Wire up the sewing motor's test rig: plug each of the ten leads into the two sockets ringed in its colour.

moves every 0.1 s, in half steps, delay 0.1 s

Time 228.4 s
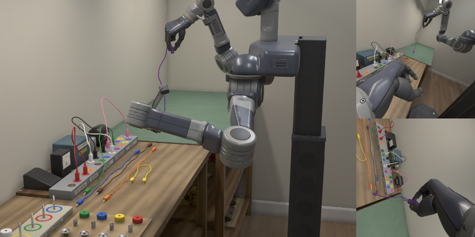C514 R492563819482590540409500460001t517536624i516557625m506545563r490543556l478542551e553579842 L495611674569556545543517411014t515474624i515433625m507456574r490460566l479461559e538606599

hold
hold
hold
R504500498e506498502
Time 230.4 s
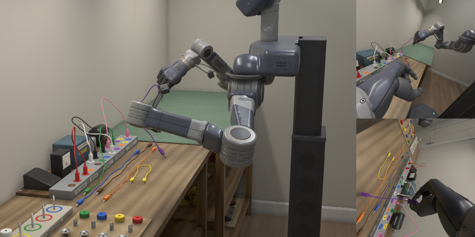C514 R480605777441575530455500411000t516536624i516557625m506545563r490543556l478542551e557604840 L495611675569556545543517411014t515474624i515433625m507456574r490460566l479461559e538606599

R416570562504482508500
R412568566504484506500
R412568566502484506500
R412566566502484508500
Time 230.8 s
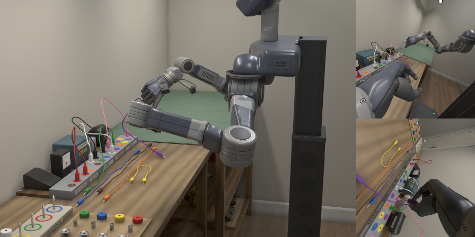C514 R461621790434572523467500406000t516536624i516557625m506545563r490543556l478542551e562615836 L495611675569556545543517411014t515474624i515433625m507456574r490460566l479461559e538606599

R412564566502484508500
R418564562502484506500e452506480
R428564554502486506500e450502478
R448558540502490506500e460508478
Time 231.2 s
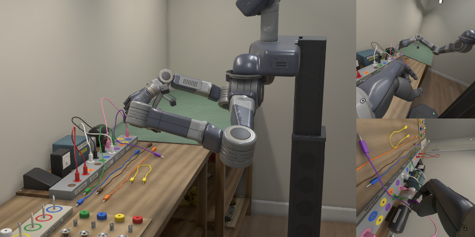C514 R443635802430569516477499403000t516536624i516557625m506545563r490543556l478542551e553619831 L495611675569556545543517411014t515474624i515433625m507456574r490460566l479461559e538606599

R470552522502494504500e474512480
R488540510t503525490i505475488e488512486
R498528504t502517494i503483493
R502514500t501513496i502487495
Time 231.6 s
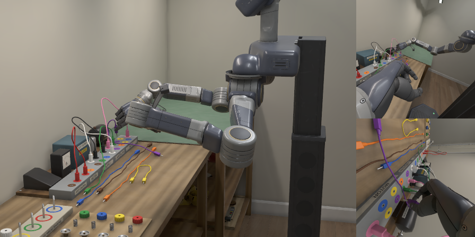C514 R433648810427567512484500401000t517536624i516557625m506545563r490543556l478542551e547622827 L495611675569556545543517411014t515474624i515433625m507456574r490460566l479461559e538606599

R502506500t501513496
hold
hold
hold
